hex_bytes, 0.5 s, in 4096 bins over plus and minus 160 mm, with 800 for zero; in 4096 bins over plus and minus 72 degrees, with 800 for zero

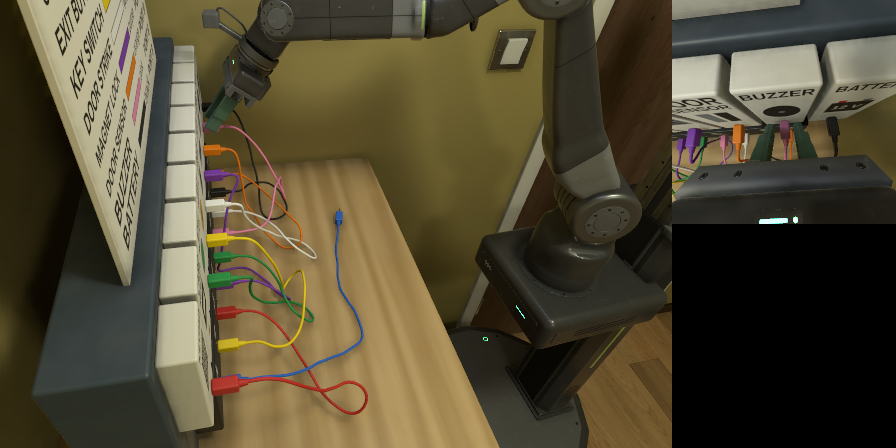R -185 441 726, -57 81 -13, -22 1 98, 28. Camera 643, 5 68 73, 100 -7 0

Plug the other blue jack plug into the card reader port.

5406C45076B07F39F2BF9
